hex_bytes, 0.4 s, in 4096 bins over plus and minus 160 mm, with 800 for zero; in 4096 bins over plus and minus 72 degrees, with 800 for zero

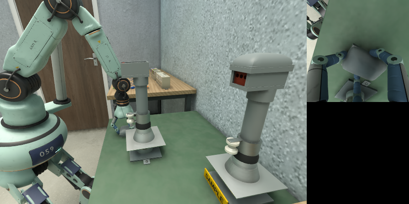R -153 401 652, 0 100 0, 98 0 21, 63, tips 0 -37 145, 37 19 146, -36 18 146. Base. Camera 418, -1 35 94, 100 2 0

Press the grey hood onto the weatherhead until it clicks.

7F481457A800800800A9B80080080080080080080D804800800800800
